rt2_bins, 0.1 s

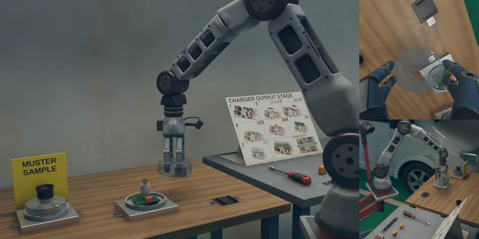R 743 -276 117, 0 0 -100, -2 100 0, 97, tips 19 -58 147, 18 55 147, -18 56 147, -18 -58 146. Base. Camera 619 946 455, 9 -98 -16, -100 -8 -2

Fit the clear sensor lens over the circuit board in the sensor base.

0 140 142 134 128 129 163 88 128 126 128 128 130 128 128 130 128 128 125 128 128 128 128
